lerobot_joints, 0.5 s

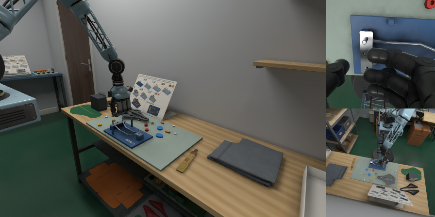R joints -25 43 -35 123 49 29 51, 588 -40 120, -1 -3 -100, -13 -99 3, 27, tips 0 -65 177, 30 -10 159, 0 -15 154, -30 -11 159. Torso joints 583. Base. Camera -36 -726 514, 79 50 -36, 55 -84 4
{"j1.pos": -25.3, "j2.pos": 43.1, "j3.pos": -34.6, "j4.pos": 123.0, "j5.pos": 48.6, "j6.pos": 29.0, "j7.pos": 50.7, "grip.pos": 18, "thumb_x.pos": 0.0, "thumb_y.pos": -65.0, "thumb_z.pos": 176.5, "index_x.pos": 30.3, "index_y.pos": -10.4, "index_z.pos": 159.1, "middle_x.pos": 0.0, "middle_y.pos": -14.7, "middle_z.pos": 154.1, "ring_x.pos": -30.3, "ring_y.pos": -10.5, "ring_z.pos": 159.2, "t1.pos": 583.1, "forward.pos": 0.0, "left.pos": 0.0, "turn_left.pos": 0.0}

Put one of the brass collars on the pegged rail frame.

{"j1.pos": -26.7, "j2.pos": 41.4, "j3.pos": -36.9, "j4.pos": 122.3, "j5.pos": 45.3, "j6.pos": 31.4, "j7.pos": 51.0, "grip.pos": 37, "thumb_x.pos": 0.0, "thumb_y.pos": -54.0, "thumb_z.pos": 175.4, "index_x.pos": 30.3, "index_y.pos": 117.3, "index_z.pos": 161.8, "middle_x.pos": 0.0, "middle_y.pos": 26.3, "middle_z.pos": 160.1, "ring_x.pos": -30.3, "ring_y.pos": 117.8, "ring_z.pos": 162.0, "t1.pos": 583.2, "forward.pos": 0.2, "left.pos": 0.0, "turn_left.pos": 0.0}
